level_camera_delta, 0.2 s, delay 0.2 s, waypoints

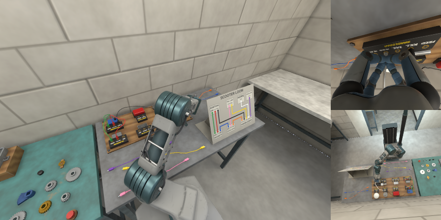R 100 636 657, -10 82 56, -80 -40 44, 5, tips 0 -11 154, 10 0 153, 0 14 155, -14 0 155. Base. Head -28 42. Camera 1555, 0 67 74, 100 0 0

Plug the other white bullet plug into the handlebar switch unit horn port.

R500508500500500500495t500503498i494500497m500489494r511500494 B500500500
